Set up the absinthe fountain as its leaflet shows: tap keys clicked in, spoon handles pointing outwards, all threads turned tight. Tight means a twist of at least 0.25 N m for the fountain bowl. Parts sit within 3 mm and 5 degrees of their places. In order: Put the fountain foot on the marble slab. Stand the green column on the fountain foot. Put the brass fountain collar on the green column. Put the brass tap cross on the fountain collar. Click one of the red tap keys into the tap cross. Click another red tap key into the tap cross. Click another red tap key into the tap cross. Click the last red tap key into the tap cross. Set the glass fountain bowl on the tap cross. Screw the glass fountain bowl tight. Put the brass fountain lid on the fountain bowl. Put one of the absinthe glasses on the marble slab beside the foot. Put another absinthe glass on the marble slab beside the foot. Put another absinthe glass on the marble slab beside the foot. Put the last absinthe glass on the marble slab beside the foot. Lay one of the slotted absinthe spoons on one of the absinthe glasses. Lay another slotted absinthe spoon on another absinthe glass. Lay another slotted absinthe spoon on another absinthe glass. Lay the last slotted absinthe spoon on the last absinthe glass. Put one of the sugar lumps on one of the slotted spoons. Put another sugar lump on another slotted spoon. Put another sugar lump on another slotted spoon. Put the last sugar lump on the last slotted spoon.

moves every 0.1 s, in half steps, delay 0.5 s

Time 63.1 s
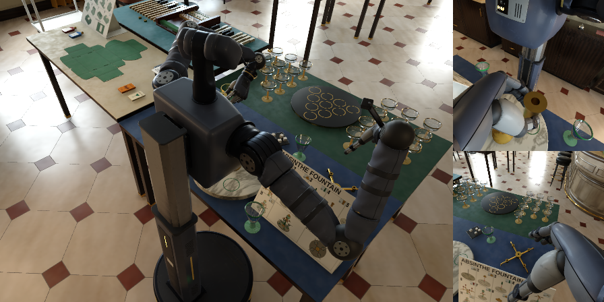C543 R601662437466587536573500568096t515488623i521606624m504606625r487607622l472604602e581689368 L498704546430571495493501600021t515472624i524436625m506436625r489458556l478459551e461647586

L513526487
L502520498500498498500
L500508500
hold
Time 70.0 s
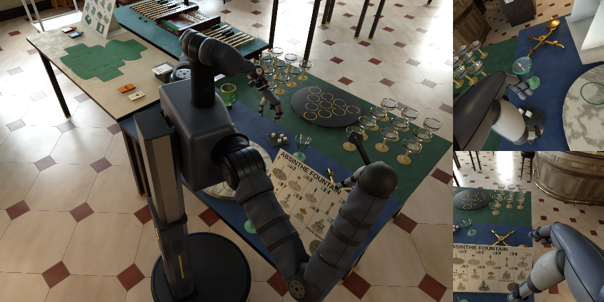C543 R588662396478587545590500543096t515488623i521606624m504606625r487607622l472604602e550690340 L556745569489597477411501546055t515488624i524418625m506418625r490459566l479461560e465666591

B494501422
B494501424
B494501428
B494500434
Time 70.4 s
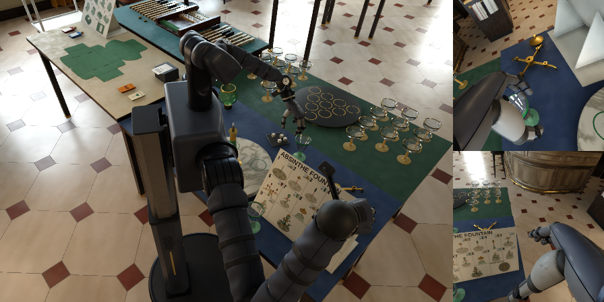C543 R568662369490587549598500520096t515488623i521606624m504606625r487607622l472604602e519690323 L579744544484597480425501566055t515488624i524418625m506418625r490459566l479461560e496666588

B495500441
R500498502 B496500447
L500500502 B496500454
R502500502 L500500502 B497500463
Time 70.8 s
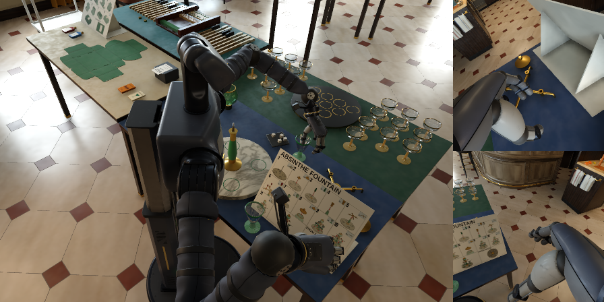C543 R544662348502587550600500496096t515488623i521606624m504606625r487607622l472604602e485690315 L595744515480597485442501582055t515488624i524418625m506418625r490459566l479461560e526666577

B498500472
R502500502 L500500502 B499500482
L500500502 B499500491
L500500504
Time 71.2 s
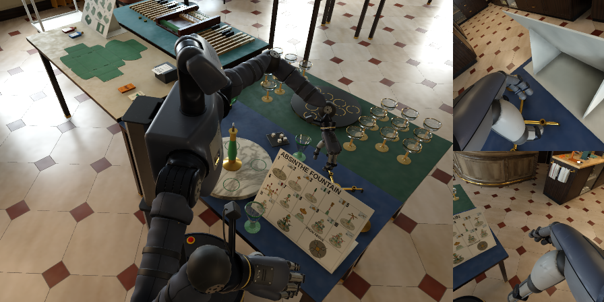C543 R521662335511587549597500477096t515488623i521606624m504606625r487607622l472604602e453690314 L603744490477597489459501591055t515488624i524418625m506418625r490459566l479461560e549666561

hold
hold
R500500500
hold
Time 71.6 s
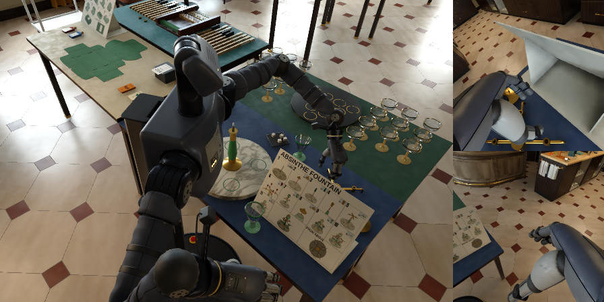C543 R513662332514586548596500472096t515488623i521606624m504606625r487607622l472604602e444690315 L604744482477597490464501593055t515488624i524418625m506418625r490459566l479461560e554666557

hold
hold
L515518508502492496500
L530538515505482489500
L545558523508472485500
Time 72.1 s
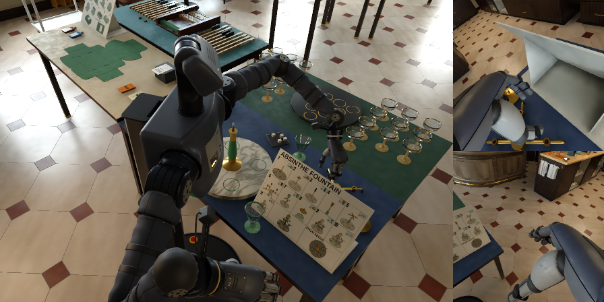C543 R513662332514587548596500471096t515488623i521606624m504606625r487607622l472604602e444689315 L605744482477597490464501593055t515488624i524418625m506418625r490459566l479461560e555666557

L557568526510464483500
L562576530512462483500e522508476
L561576528512464483500e530504465
L553562524512470485500e534502460
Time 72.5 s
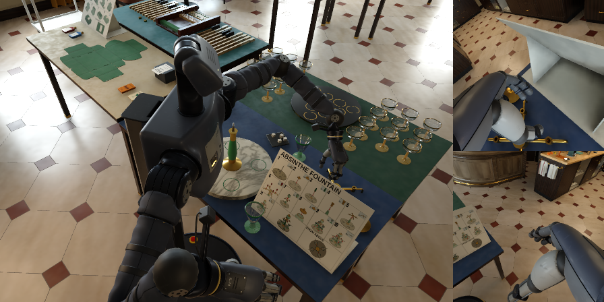C543 R513662332514587548596500472096t515488623i521606624m504606625r487607622l472604602e444689315 L607747483479597490460501592055t515488624i524418625m506418625r490459566l479461560e555667557

L540546518511476489500e525500467
L523522510505486491500e518500478
L506508503
hold
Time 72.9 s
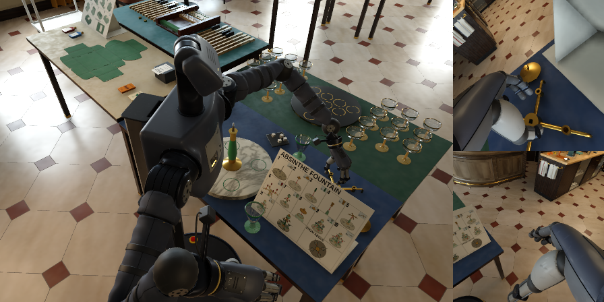C543 R513662332514587548596500472096t515488623i521606624m504606625r487607622l472604602e444689315 L619762489493600495438500579055t515488624i524418625m506418625r490459566l479461560e557670553

hold
L502514500
L502530502502500502500e496532498
L500544504e497542494
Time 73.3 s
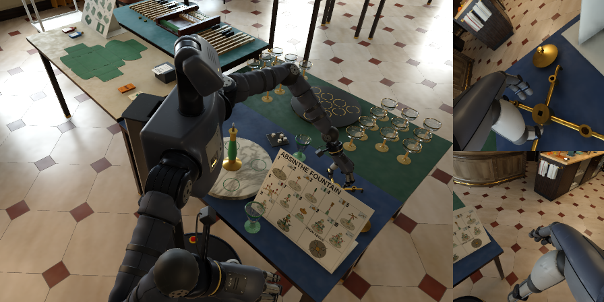C543 R514662332514587548596500472096t515488623i521606624m504606625r487607622l472604602e444690315 L626770492500600500428500569055t515488624i524418625m506418625r490459566l479461560e563670547

L500548504
L502542500
L500530500t500494500i500504500m500504500
L500516500t500487500i500512500m500512500
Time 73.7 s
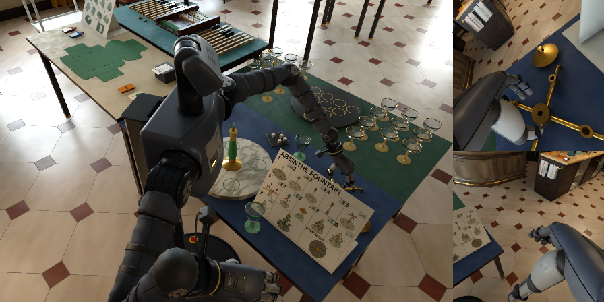C543 R513662332514587548596500472096t515488623i521606624m504606625r487607622l472604602e444689315 L627772492500600500428500569055t515488624i524418625m506418625r490459566l479461560e563671546

L500506500t500487500i500512500
Lt500489500i500512500m500512500
Lt500498500i500501500m500501500
Lt501487497i499506499m500505498r500500498l500500498
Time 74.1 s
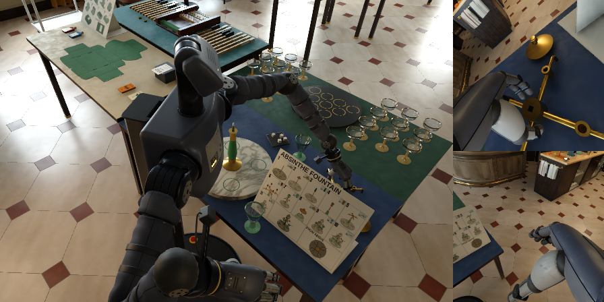C543 R514662332514587548596500472096t515488623i521606624m504606625r487607622l472604602e444689315 L627782493499600501428499569055t515488624i524418625m506418625r490459566l479461560e562680545

Lt502475493i498510497m500510496r500500497
Lt502473491i498513496m500512495l501500497
Lt502471491i498516496m500515495r500500497
Lt502472491r500500497l501500497
hold
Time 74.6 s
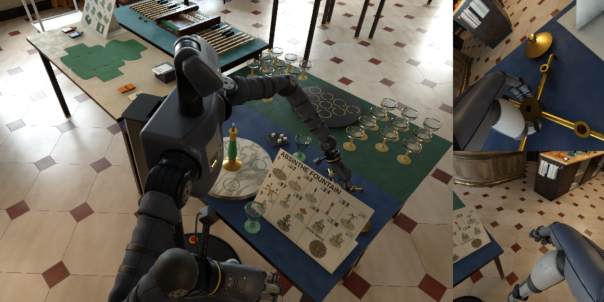C543 R513662332514587548596500472096t515488623i521606624m504606625r487607622l472604602e444689315 L627783493500600501428499569037t515480625i524428626m506428626r490459566l479461560e562682544

Lr500500497l500500498
Ll500500498
L500492500
L500482500r500499497l500499498
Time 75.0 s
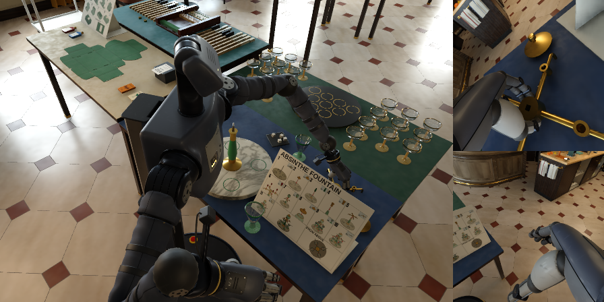C543 R514662332514587548596500472096t515488623i521606624m504606625r487607622l472604602e444689315 L627783493500600501428499569034t516477624i524428625m506428625r490459562l479461556e562682544

L500464500
L500456500
L500466500r500499499l500499499
hold
hold
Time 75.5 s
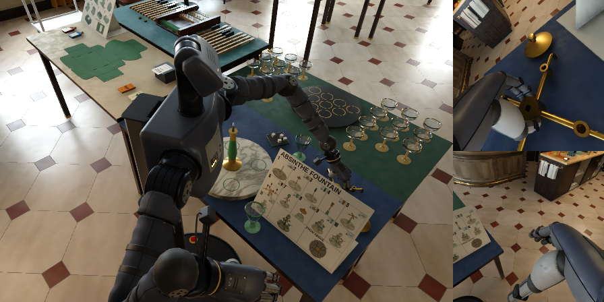C543 R514662332514587548596500472096t515488623i521606624m504606625r487607622l472604602e444689315 L627782493499600501428499569034t515477624i524428625m506428625r490460559l479460554e562680544

Lm499515495r500499499l500499499
hold
hold
L500496498
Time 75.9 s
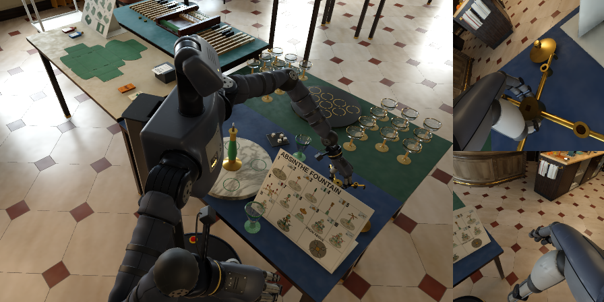C543 R513662332514587548596500472096t515488623i521606624m504606625r487607622l472604602e444689315 L627776493500600501428499569034t515477624i524428625m507428625r490459557l478459552e562676546

L500496498
hold
hold
L492470497500502500500
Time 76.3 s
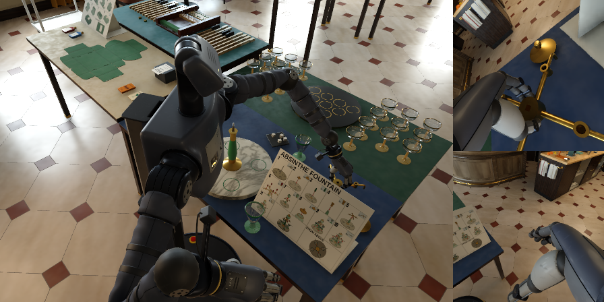C543 R514662332514587548596500472096t515488623i521606624m504606625r487607622l472604602e444689315 L627776493499600501428499569034t515478624i524428625m506428625r490457556l478458551e562676546

L485440494500504500500
L479410490500508498500
L470394487500512500500
L468384487500512500500
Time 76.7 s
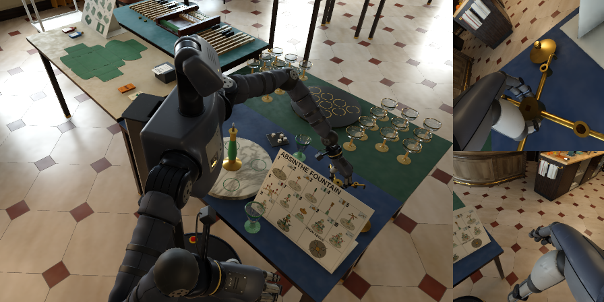C543 R514662332514587548596500472096t515488623i521606624m504606625r487607622l472604602e444689315 L627776493499600501428499569034t515478624i524428625m506428625r490457556l478458551e562676546

L470388487498510500500
L475406489498510502500
L481430492500508502500
L489460495
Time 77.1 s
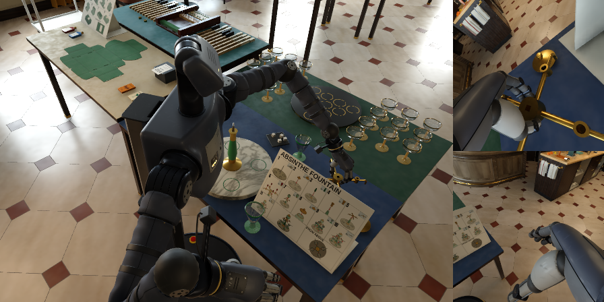C543 R514662332514587548596500472096t515488623i521606624m504606625r487607622l472604602e444689315 L623762491500600501431500572034t515478624i524428625m506428625r490457556l478458551e560668550

hold
hold
hold
hold
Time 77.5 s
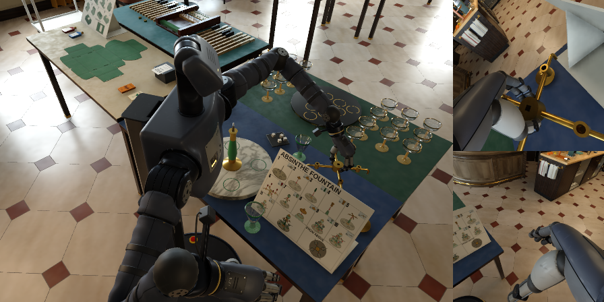C543 R513662332514587548596500472096t515488623i521606624m504606625r487607622l472604602e444689315 L618740489500600500437500577034t515478624i524428625m506428625r490457556l478458551e552660559

hold
B499500505
B498500515
B498500527
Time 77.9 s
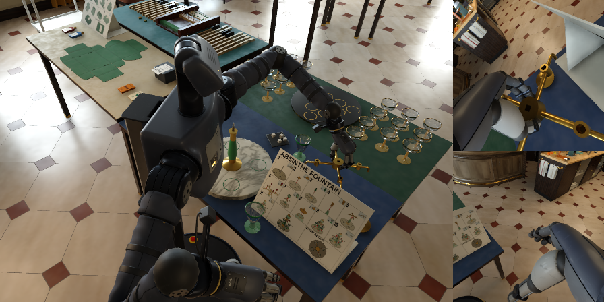C543 R514662332514587548596500472096t515488623i521606624m504606625r487607622l472604602e444689315 L617737488500600500437500578034t515478624i524428625m506428625r490457556l478458551e551659560

L498498504 B497500537
R502498504 B495500546
B494500554
L498496502 B494500562
R498500500 B493500569
